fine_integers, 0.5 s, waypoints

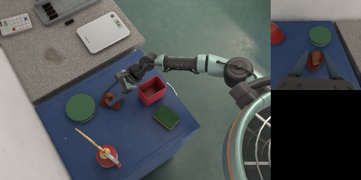R 611 361 64, 12 69 -71, 99 -17 -1, 50. Camera 235 485 1020, 33 -22 -92, -55 -83 0
61104,36120,6425,-19312,-16210,-7894,4966

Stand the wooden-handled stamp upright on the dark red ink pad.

60787,34124,8710,-19321,-16213,-7913,4961
